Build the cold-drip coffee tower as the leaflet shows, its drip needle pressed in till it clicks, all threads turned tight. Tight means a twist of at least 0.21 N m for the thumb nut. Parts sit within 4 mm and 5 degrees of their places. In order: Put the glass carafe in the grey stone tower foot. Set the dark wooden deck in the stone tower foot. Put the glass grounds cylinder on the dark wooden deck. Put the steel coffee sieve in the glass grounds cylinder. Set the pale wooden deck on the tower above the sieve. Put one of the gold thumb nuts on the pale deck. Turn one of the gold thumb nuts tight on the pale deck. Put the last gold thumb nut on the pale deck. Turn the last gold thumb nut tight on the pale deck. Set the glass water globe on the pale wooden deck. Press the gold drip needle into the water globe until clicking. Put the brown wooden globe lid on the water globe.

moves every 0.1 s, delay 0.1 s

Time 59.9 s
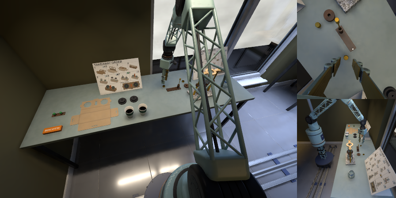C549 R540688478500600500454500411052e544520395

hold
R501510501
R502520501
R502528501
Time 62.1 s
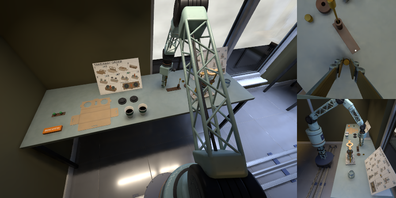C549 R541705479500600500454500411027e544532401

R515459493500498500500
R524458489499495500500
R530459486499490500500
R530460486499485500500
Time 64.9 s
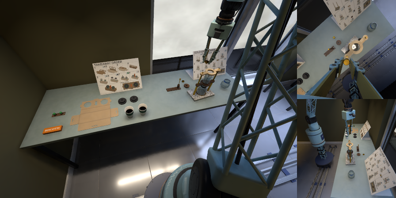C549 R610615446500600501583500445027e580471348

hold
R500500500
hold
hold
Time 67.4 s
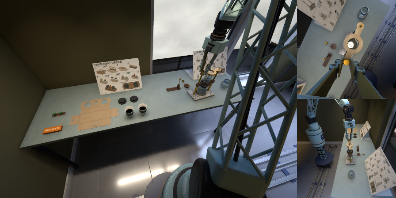C549 R611636446500600500550500413027e583479357

R501501500500543500500
R501501500500543500500
R501501500500542500500
R501501500500542500500
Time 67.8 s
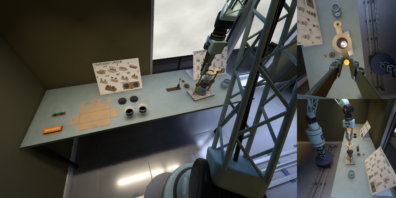C549 R611636446500600500491500400027e583479357

R501501499500543500500
R501501499500543500500
R501501499500542500500
R501501499500542500500
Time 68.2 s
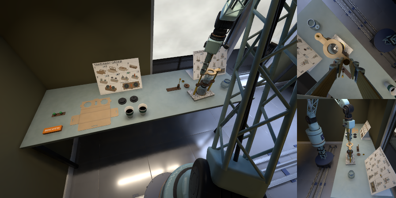C549 R611636446500600500435500424027e583479357

R501501499500543500500
R501501499500543500500
R500501499500542500500
R500501499500542500500
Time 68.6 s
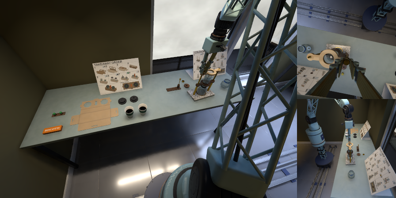C549 R611636446500600500403500475027e583479357

R500501499500543500500
R500501499500543500500
R500501499500542500500
R500501499500542500500
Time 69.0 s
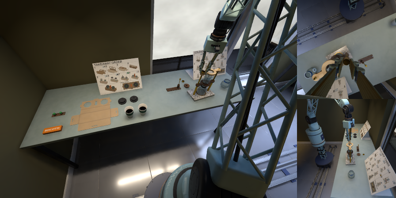C549 R610636446500600501407500536027e583479357

R500501499500542500500
R500501499499542500500
R499501499500542500500
R499501499500542500500
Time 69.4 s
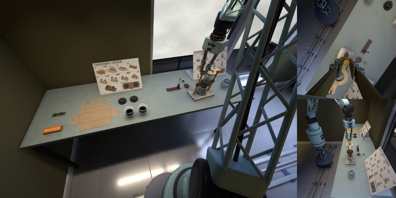C549 R610636446500600500444500583027e583479357

R499501499500542500500
R499501499500542501500
R499501499500542501500
R499501500500542501500
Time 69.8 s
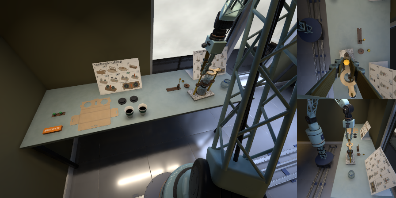C549 R610636446501600500503500600027e582479357

R499500500500542501500
R499500500500542501500
R499500500500542501500
R499500500500542500500
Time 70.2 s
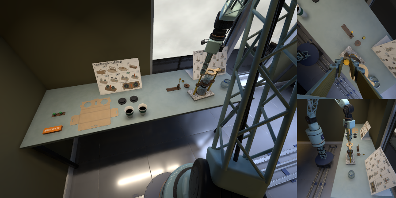C549 R610636446501600500560500580027e583479357

R499500500500542500500
R499500500500542500500
R500500500501542501500
R500500500501542500500
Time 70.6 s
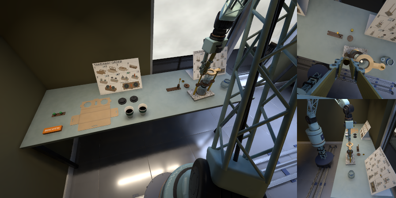C549 R610636446501600500595500531027e583479358

R500500500500537500510
R499500500500522500509
hold
R500500500500500500500
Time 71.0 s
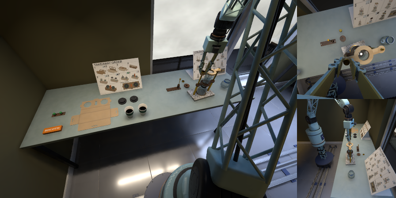C549 R610637446500600500599500488036e583479357

R500500501500494500500
R500500500500479500500
R500500499500465500500
R500500500500459500500
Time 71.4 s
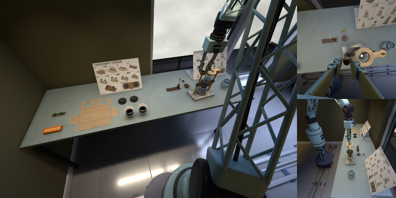C549 R610636446500600500600500508036e583479357

R500501500500458500500
R500500500500459500500
R500500500500459500500
R500500500500459500500
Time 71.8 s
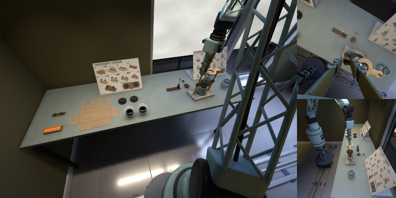C549 R610637446500600500577500563036e583479357

R500500500500458500500
R501500500500458500500
R501500500499459500500
R500500500500459500500
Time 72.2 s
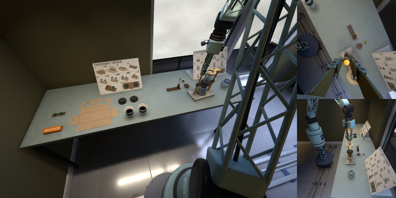C549 R611637446500600500526500596036e583479357

R499500500500459500500
R500500499500459500500
R500500500500458500500
R500500500500458500500
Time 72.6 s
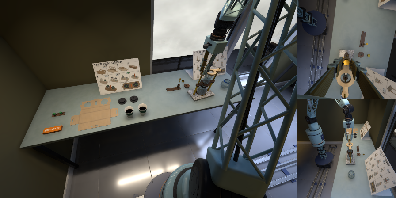C549 R610637446500600500467500594036e583479357

R500500500500459500500
R500500500500459500500
R500500500500459500500
R500500500500459500500
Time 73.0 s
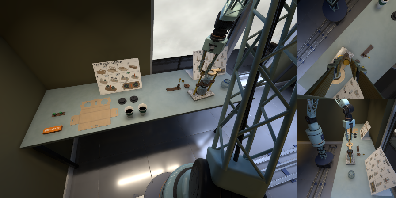C549 R610637446500600500419500558036e583479357

R500500500500459500500
R500500500500459500500
R500500500500458500500
R500500500500458500500
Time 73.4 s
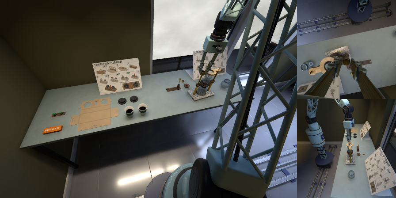C549 R610637446500600500400500502036e583479357

R500500500500459500500
R500500500500459500500
R500500500500459500500
R500500500500459500500
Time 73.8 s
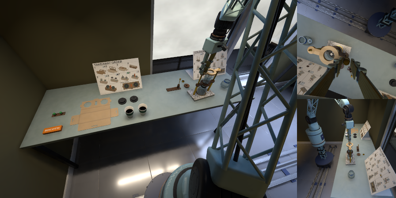C549 R610636446500600500417500444036e583479357

R500500500500459500500
R500500499500458500500
R500500500500459500500
R500500500500459500500
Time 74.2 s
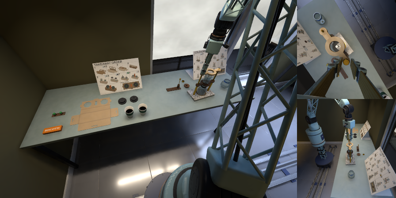C549 R610637446500600500464500407036e583479357

R500500500500459500500
R500500500500459500500
R500500500500466500500
R500500500500482500500
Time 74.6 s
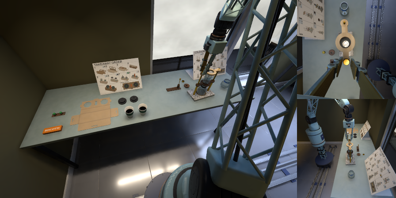C549 R610637446500600500523500403036e583479357

hold
hold
R500500500500500500464
hold
hold
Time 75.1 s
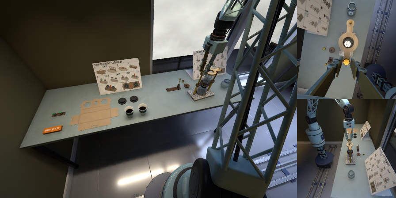C549 R610637446500600500532500405036e583479357

hold
hold
hold
hold
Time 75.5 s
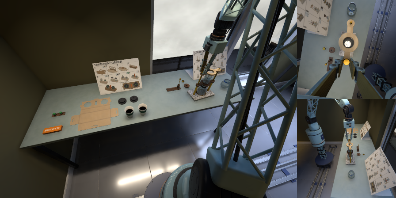C549 R610637446500600500532500405026e583479357

hold
R501500499500517500500
R501500499500534500500
R500500499500542500500
R500500499500542500500
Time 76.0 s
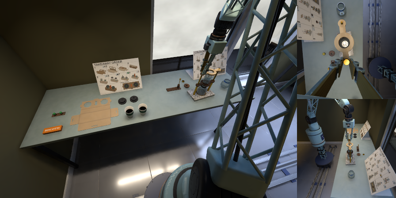C549 R610637446500600500502500400026e583479357

R500500499500542500500
R501500499500542500500
R501500499500542500500
R500500499500542500500
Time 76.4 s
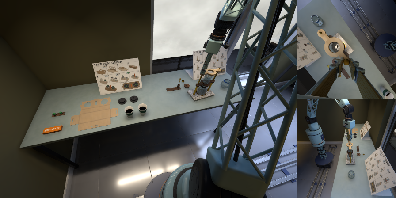C549 R610637446500600500444500417026e583479357

R500500499500542500500
R500500499500542500500
R500500499500543500500
R500500499500542499500
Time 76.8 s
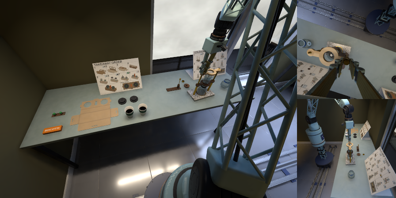C549 R610637446500600500407500464026e583479357

R500500498500542500500
R500500498500542500500
R500500498500542500500
R500500499499542500500
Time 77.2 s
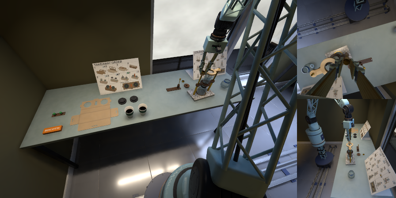C549 R610637446500600501403500524026e583479357

R500500499499542500500
R500500499499542500500
R499500499500542500500
R499500499500542500500
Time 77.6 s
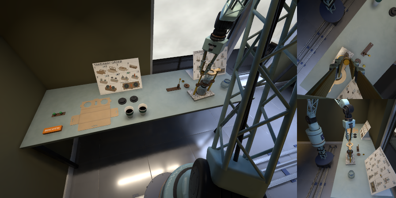C549 R611637446500600500434500575026e583479357

R499500499500542500500
R499500499500542500500
R499500499500542500500
R499500499500542501500
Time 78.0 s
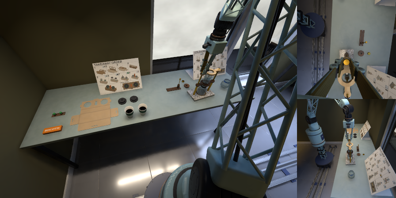C549 R611637446501600500489500599026e583479357

R499500499500542501500
R499500499500542500500
R499500499500542500500
R499500500500542501500
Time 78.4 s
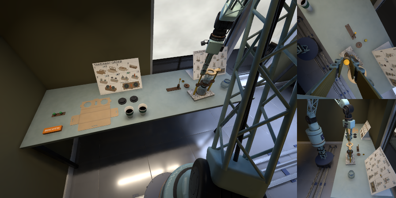C549 R611637446501600500548500588026e583479357

R499500500500542501500
R499500500500542500500
R500500500500542500500
R500500500500542500500
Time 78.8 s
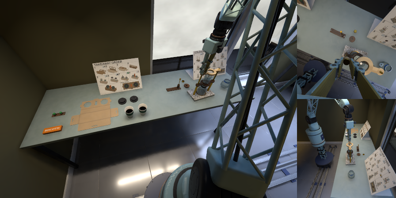C549 R611637446500600500590500544026e583479357

R500500500500541500500
R500500500500536500510
R500500500500521500500
R500499500500507500500
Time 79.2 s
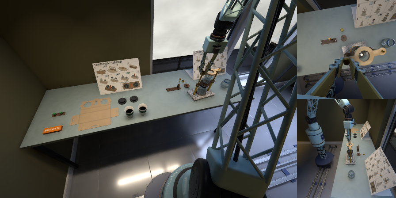C549 R611637446500600500600500491034e583479358

hold
R500500500500494500500
R500501500500479500500
R500500500500466500500
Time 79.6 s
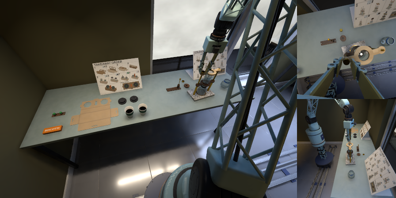C549 R611637446500600500600500495037e583479357

R500500500500459500500
R500500500500458500500
R500500500500458500500
R500500500500459500500
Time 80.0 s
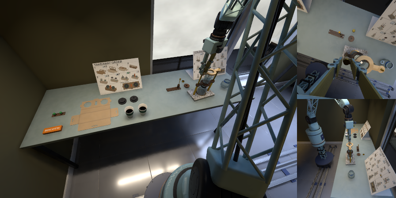C549 R611637446500600500586500551037e583479357

R500500500500459500500
R500500500500459500500
R500500500500459500500
R500500500500458500500
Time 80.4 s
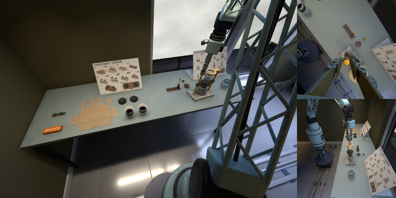C549 R611637446500600500541500591037e583479357

R500500500500458500500
R500500500500459500500
R500500500500459500500
R500500500500459500500
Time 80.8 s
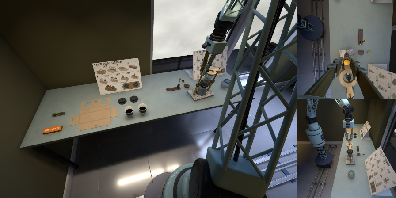C549 R610637446500600500482500598037e583479357

R500500500500459500500
R500500500500459500500
R500500500499458500500
R500500500499458500500
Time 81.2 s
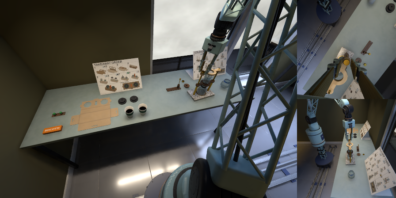C549 R610637446500600500429500570037e583479357

R500500500500459500500
R500500500500459500500
R500500500500459500500
R500500500500459500500
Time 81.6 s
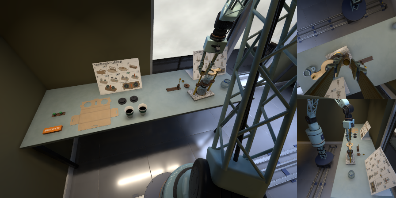C549 R611637446500600500401500516037e583479357

R500500499500459500500
R500500500500459500500
R500500500500459500500
R500500500500458500500
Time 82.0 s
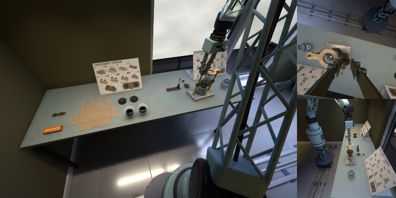C549 R610637446500600500409500458037e583479357

R500500500500458500500
R500500500500459500500
R500500500500459500500
R500500500500459500500
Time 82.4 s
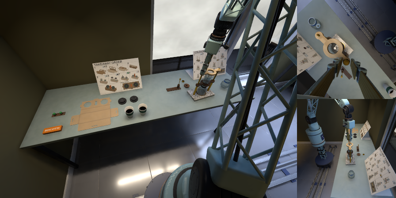C549 R610637446500600500450500413037e583479357

R500500500500459500500
R500500500500459500500
R500500500500459500500
R500500500500466500500
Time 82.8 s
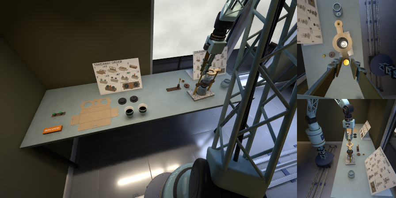C549 R610637446500600500509500400037e583479357

R500500500500482500500
R500500500500495500500
hold
R500500500500501500463
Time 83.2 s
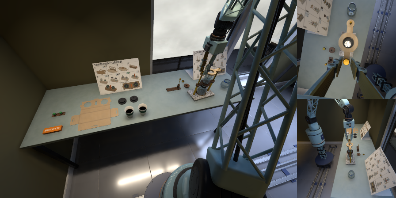C549 R610637446500600500532500405037e583479357

hold
hold
hold
hold
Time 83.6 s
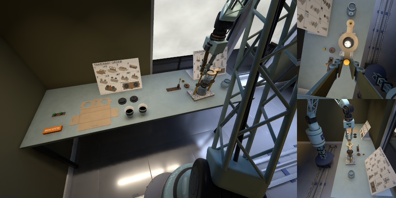C549 R610637446500600500531500405027e583479357

hold
hold
hold
R500500499500517500500
R500501499500534500500
